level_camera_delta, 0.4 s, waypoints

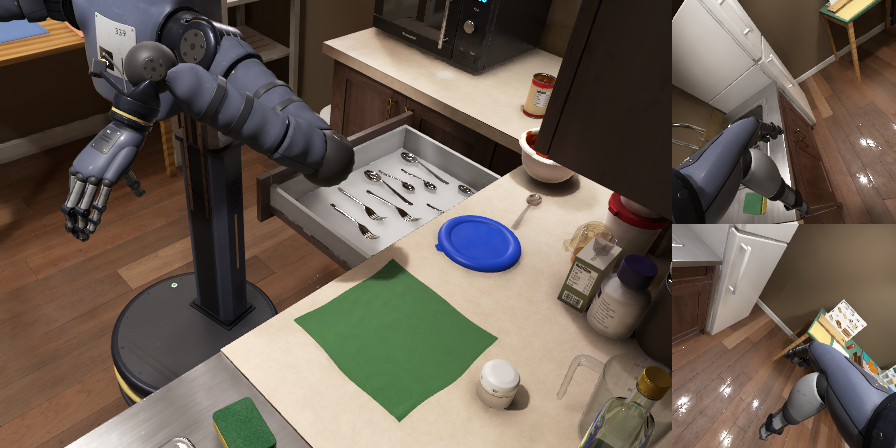R -793 575 839, 0 100 0, -58 0 -81, 96, tips 15 -12 123, 21 106 124, 4 106 125, -13 107 122, -28 104 102. L -307 567 703, 0 100 0, 58 0 81, 96, tips 15 12 123, 21 -106 124, 4 -106 125, -13 -107 122, -28 -104 102. Base. Camera 1741, 4 63 77, 100 -7 0

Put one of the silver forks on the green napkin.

R502500500500500500500 L502499501500500500500 B500500588
